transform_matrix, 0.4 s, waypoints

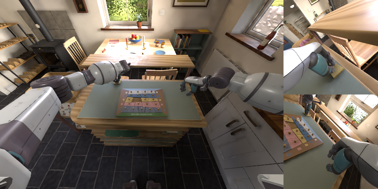R 620 -330 145, 5 1 -100, 90 42 5, 26, tips 21 35 153, 33 81 154, 9 82 155. L 866 253 43, 9 5 -99, -37 -92 -8, 0, tips 22 -46 153, 34 -67 155, 9 -66 155. Base. Head 0 49. Camera 136 0 662, 66 0 -75, 0 -100 0
right matrix: -0.424 0.904 0.052 0.620 0.906 0.424 0.012 -0.330 -0.011 0.052 -0.999 0.145; gripper: 0.026; thumb: 0.021 0.035 0.153; index: 0.033 0.081 0.154; middle: 0.009 0.082 0.155
left matrix: 0.923 -0.375 0.092 0.866 -0.380 -0.924 0.048 0.253 0.067 -0.079 -0.995 0.043; gripper: 0.000; thumb: 0.022 -0.046 0.153; index: 0.034 -0.067 0.155; middle: 0.009 -0.066 0.155
base: 0.000 0.000 0.000
head: 0.002 0.850

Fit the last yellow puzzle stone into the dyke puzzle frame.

left matrix: 0.923 -0.375 0.092 0.866 -0.380 -0.924 0.048 0.253 0.067 -0.080 -0.995 0.055; thumb: 0.022 -0.054 0.151; index: 0.033 -0.063 0.154; middle: 0.009 -0.061 0.153
head: 0.001 0.848
